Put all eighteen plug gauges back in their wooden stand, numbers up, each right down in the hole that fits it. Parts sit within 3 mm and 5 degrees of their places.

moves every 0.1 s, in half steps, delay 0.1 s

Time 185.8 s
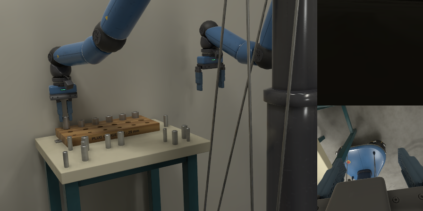C511 R548557618500600500590500543094e587521552 L409575581500600500595500532023e462499523

L502524499
L502516499500500500512
L500508500
L500502500
hold
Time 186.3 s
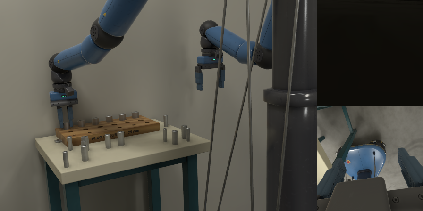C511 R549557618500600500590500543094e587521552 L409580581500600500595500532023e461497525

L500502500
hold
hold
hold
hold
hold
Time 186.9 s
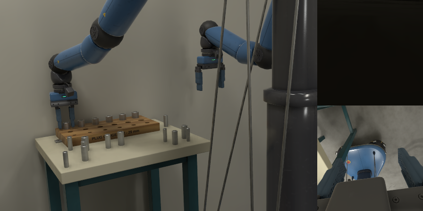C511 R548557618500600500590500543094e587521552 L409581581500600500595500532035e461496525

L503488493
L508476483
L518472465500498500500
L530474446
L540482428500496500500
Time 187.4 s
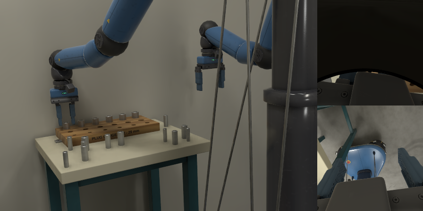C511 R548557618500600500590500543094e587521552 L411576577500600500595500533035e465504519

L545492418500496500500
L549500413500496500500
L549502413499496498500
L548502414497496499500
L549502415498496501500
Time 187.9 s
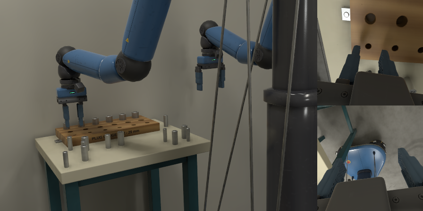C511 R549557618500600500590500543094e587521552 L423574555500600501593500536035e481520500

L546500419500496500500
L540500428499496498500
L528500450
L515502472
L505502490
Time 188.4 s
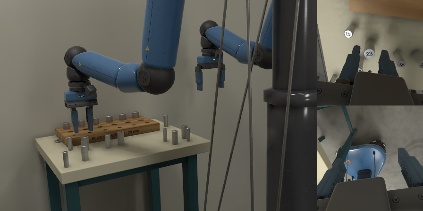C511 R549557618500600500590500543094e587521552 L434574535500600500592500539035e495526485

hold
hold
hold
L501516497
L501534497
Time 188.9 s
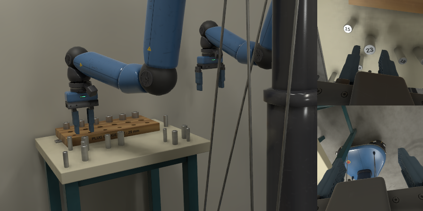C511 R548557618500600500590500543094e587521552 L435574534500600500592500539035e496527484

L501536497
L500526500500500500465
L498516501
hold
L500500500
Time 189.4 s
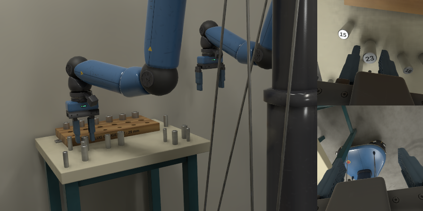C511 R548557618500600500590500543094e587521552 L435582534500600500592500539035e497527483

hold
hold
hold
hold
L500482500
L501460502
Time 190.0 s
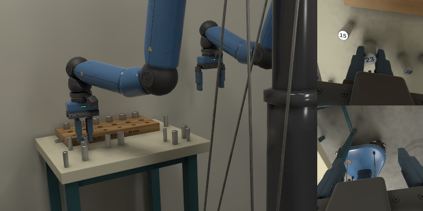C511 R548557618500600500590500543094e587521552 L435582534500600500592500539022e497527483

L505442504
L509432511500502500500
L520446532500504500500
L535468556500508500500
L548486574500512500500
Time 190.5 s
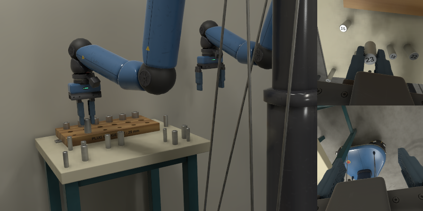C511 R548557618500600500590500543094e587521552 L438568539500600500593500537022e495526485

L555496584502512499500
L557500587502512499500
L555498588500514500500
L557498587500514500500
L557498587502514499500
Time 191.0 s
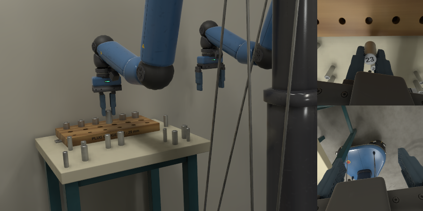C511 R548557618500600500590500543094e587521552 L453567563499600499597501525022e494524495

L557500587502512499500
L558500589502512499500
L558502589502514499500
L555508588502514499500
L550514580500512500500
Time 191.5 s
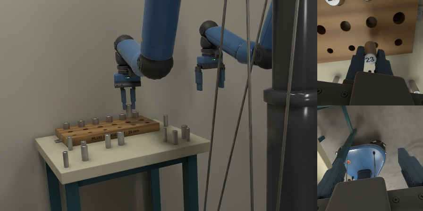C511 R548557618500600500590500543094e587521552 L469567587500600500599500513022e494519510

L544518567500510500500
L530516545502506499500
L515512524502504499500
hold
L500500500
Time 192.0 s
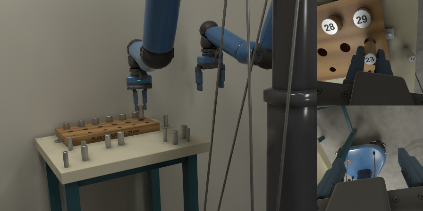C511 R549557618500600500590500543094e587521552 L478572600500600499600500506022e496513522

L499500498
hold
L500500500
L500508500
L498518501
L497526499
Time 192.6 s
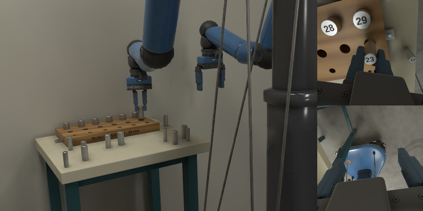C511 R549557618500600500590500543094e587521552 L478573600500600500600500506022e496513523

L499530498
L500526500
L500518500500500500512
L500510500
hold
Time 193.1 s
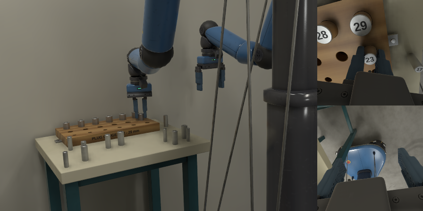C511 R548557618500600500590500543094e587521552 L477580601500600500600500506022e496513523

L500502500
L500502500
hold
hold
hold
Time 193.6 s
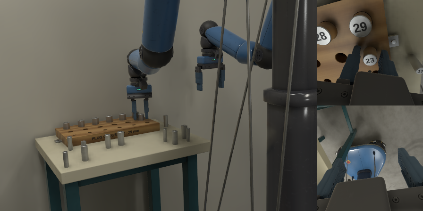C511 R548557618500600500590500543094e587521552 L477581601500600500600500506034e496513523

hold
L500484500
L501470497
L496462486500498500500
L493462469
L487476445500496500500
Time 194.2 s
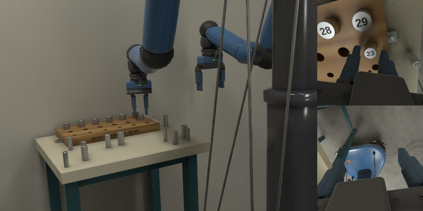C511 R549557618500600500590500543094e587521552 L477575599500600500600500506034e496514522

L479492421500494500500
L475500407500494500500
L475500403500494500500
L475502400498494501500
L474502401498494501500
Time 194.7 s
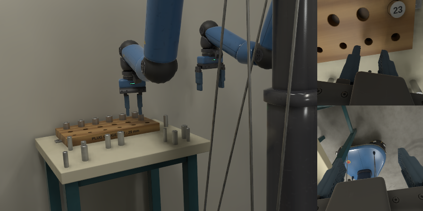C511 R548557618500600500590500543094e587521552 L471572578500600501599500511034e497523503

L474502401498492501500
L476502404499492498500
L477506411499494498500
L480508423498496501500
L487508449498496501500
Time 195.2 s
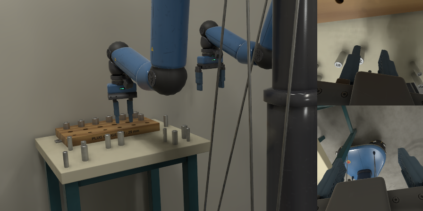C511 R549557618500600500590500543094e587521552 L465573552501600501598499518034e503527483

L493508474
L496504490
hold
hold
hold
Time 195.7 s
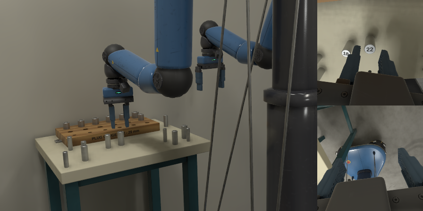C511 R549557618500600500590500543094e587521552 L463574545500600500598500519034e505528478

L500518500
L500536500
L500536500
L500526500501500502466
L500516500
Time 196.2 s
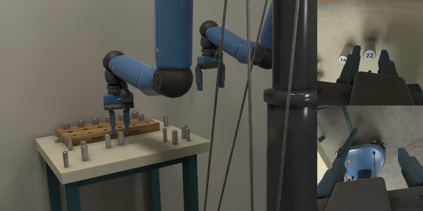C511 R549557618500600500590500543094e587521552 L463580545500600500598500519034e505528478

L500506500500500500500
hold
hold
hold
hold
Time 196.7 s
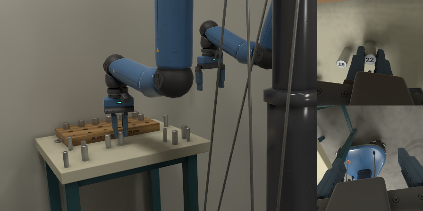C511 R549557618500600500590500543094e587521552 L463582545500600500598500519021e505528477

hold
L502482499
L501462502
L500442512
L501432525
L504446547500498500500
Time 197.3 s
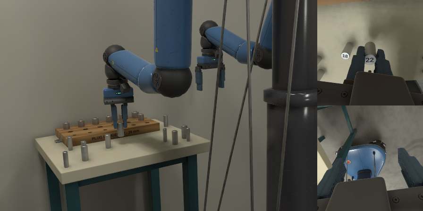C511 R548557618500600500590500543094e587521552 L463573546500600500598500519021e505528479

L503468569
L503486581500498500500
L505496587500498500500
L505498587502498499500
L503498585502496499500
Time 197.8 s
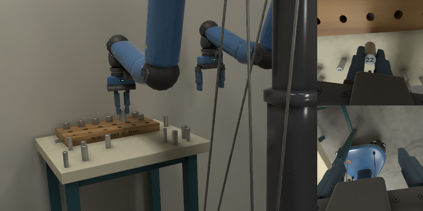C511 R548557618500600500590500543094e587521552 L464567567500600499598500521021e498525494

L504502585
L505508584500498500500
L505514580
L503518569503498501500
L501516544503498501500
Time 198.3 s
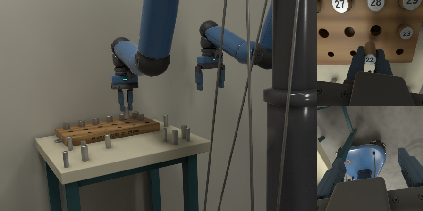C511 R548557618500600500590500543094e587521552 L465569590500600499597500524021e493518514

L501512521
hold
L500500500
hold
hold
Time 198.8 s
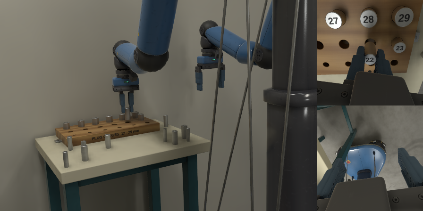C511 R548557618500600500590500543094e587521552 L465572594500600500597500524021e492515519

L500508500
L500520500
L500528500
L500530500
L500524500
